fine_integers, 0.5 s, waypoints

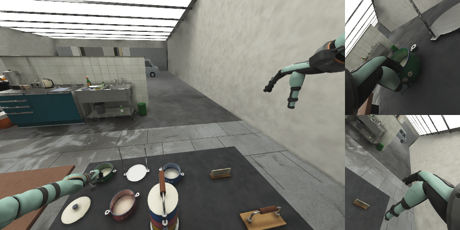R 471 -271 598, 21 2 -98, 97 9 21, 81, tips 13 -10 103, 18 89 104, 3 90 105. L 524 512 26, 18 3 -98, -98 -13 -18, 15, tips 13 -24 104, 20 -52 105, 5 -52 105. Base. Camera 103 10 696, 90 10 -43, 10 -99 0
47112,-27100,59834,20182,22054,2312,8060,1273,-1042,10328,1782,8903,10426,342,8966,10526,52449,51221,2559,-22543,19754,-1723,1538,1304,-2426,10445,1989,-5211,10518,523,-5236,10491,0,0,0

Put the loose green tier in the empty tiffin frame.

47105,-27092,59839,20183,22056,2299,8060,1258,-1032,10331,1785,8896,10429,337,8961,10529,52464,51220,2562,-22545,19755,-1722,1008,1300,-2142,10441,1997,-4335,10533,522,-4471,10499,0,7,-2
